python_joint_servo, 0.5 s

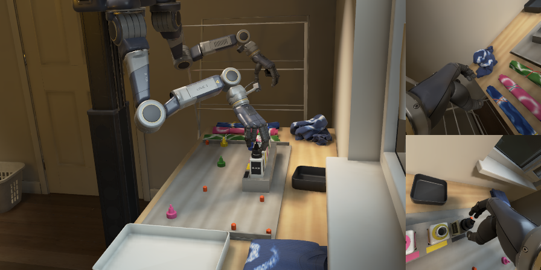R joints 45 30 -78 96 -6 -93 75, 491 -203 162, -1 1 -100, 75 -66 -1, 41, tips 10 19 124, 26 73 126, 6 76 126, -10 42 58, -21 41 52. L joints 87 51 -69 84 67 -70 -32, 463 459 227, 0 0 -100, -97 26 0, 60, tips 15 -9 124, 24 -84 125, 7 -84 125, -10 -40 66, -22 -39 60. Torso joints 734. Base. Camera 653 -1601 674, -22 92 -32, 97 22 -5
right.servo_j([0.780, 0.530, -1.356, 1.680, -0.096, -1.623, 1.303])
right.gripper.move(0.041)
right.move_thumb(0.010, 0.019, 0.124)
right.move_index(0.026, 0.073, 0.126)
right.move_middle(0.006, 0.076, 0.126)
right.move_ring(-0.010, 0.042, 0.058)
right.move_little(-0.021, 0.041, 0.052)
left.servo_j([1.526, 0.882, -1.201, 1.469, 1.164, -1.228, -0.561])
left.gripper.move(0.060)
left.move_thumb(0.015, -0.009, 0.124)
left.move_index(0.024, -0.084, 0.125)
left.move_middle(0.007, -0.084, 0.125)
left.move_ring(-0.010, -0.040, 0.066)
left.move_little(-0.022, -0.039, 0.060)
torso.move(0.734)
base.move(0.000, 0.000, 0.000)

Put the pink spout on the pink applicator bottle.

right.servo_j([1.320, 0.621, -1.629, 1.909, 0.301, -1.266, 0.585])
right.gripper.move(0.047)
right.move_thumb(0.015, 0.016, 0.124)
right.move_index(0.024, 0.078, 0.126)
right.move_middle(0.006, 0.079, 0.126)
right.move_ring(-0.010, 0.041, 0.064)
right.move_little(-0.021, 0.039, 0.058)
left.servo_j([1.527, 0.881, -1.201, 1.470, 1.163, -1.227, -0.560])
left.move_little(-0.021, -0.039, 0.060)
